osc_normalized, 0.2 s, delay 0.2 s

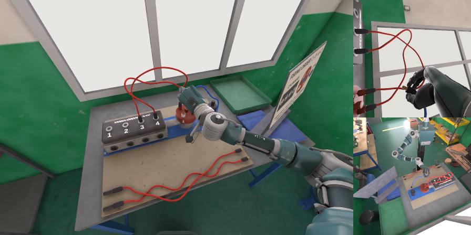R 616 -54 297, 90 -10 -41, 33 77 54, 13, tips 15 33 124, 24 60 125, 6 60 125, -10 43 56, -22 41 51. Base. Camera 133 -4 681, 67 0 -74, -1 -100 0

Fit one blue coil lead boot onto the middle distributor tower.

[0.078, -0.019, -0.111, -0.208, -0.075, 0.082, 0.99, 0.000, 0.000, 0.000, 0.000, 0.000, 0.000, 0.000, 0.000, 0.000, 0.000, 0.000, 0.000, 0.000, 0.000, 0.000, 0.000, 0.000, 0.000]
